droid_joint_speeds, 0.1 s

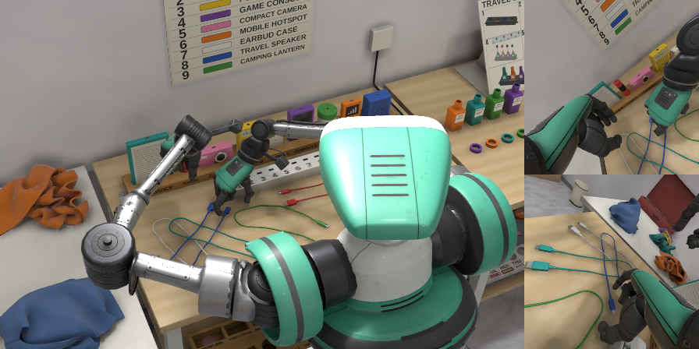R joints 94 7 -96 55 121 -60 -63, 556 95 26, 0 -1 -100, -19 98 -1, 43, tips 15 7 119, 15 87 120, 6 43 75, -10 40 66, -22 39 60. L joints 109 60 -88 112 67 -75 55, 559 204 186, 0 1 -100, -100 0 0, 24, tips 15 -28 124, 21 -66 126, 4 -67 125, -12 -67 122, -28 -69 109. Torso joints 199. Base. Camera -665 563 1324, 68 -30 -67, -40 -91 1

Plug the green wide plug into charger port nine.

[0.06, 0.05, 0.03, 0.09, -0.01, -0.03, 0.07, 0.55, 0.000, 0.000, 0.000, 0.000, 0.000, 0.000, 0.000, 0.000, 0.000, 0.000, 0.000, 0.000, 0.000, 0.000, 0.000, 0.00, 0.00, 0.00, 0.00, 0.00, 0.00, 0.00, 0.75, 0.000, 0.000, 0.000, 0.000, 0.000, 0.000, 0.000, 0.000, 0.000, 0.000, 0.000, 0.000, 0.000, 0.000, 0.000, 0.000, 0.000, 0.000, 0.00]
